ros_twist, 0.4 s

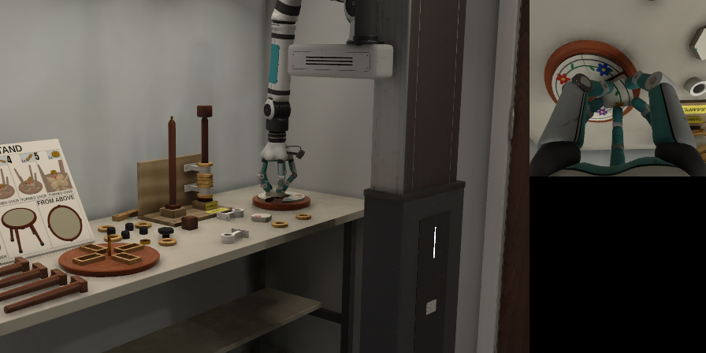R 479 -85 821, 0 1 -100, 77 63 0, 39, tips 0 -24 145, 30 -10 146, 19 25 146, -16 22 146, -31 -11 146. Camera -1083 1571 1260, 69 -70 -17, -71 -70 1

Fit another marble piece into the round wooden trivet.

twist: {linear: {x: 0.000, y: 0.001, z: -0.010}, angular: {x: -0.01, y: 0.00, z: 0.02}}
gripper: {position: 0.025}
thumb: {thumb_x: 0.000, thumb_y: 0.000, thumb_z: 0.000}
index: {index_x: 0.000, index_y: 0.000, index_z: 0.000}
middle: {middle_x: 0.000, middle_y: 0.000, middle_z: 0.000}
ring: {ring_x: 0.000, ring_y: 0.000, ring_z: 0.000}
little: {little_x: 0.000, little_y: 0.000, little_z: 0.000}
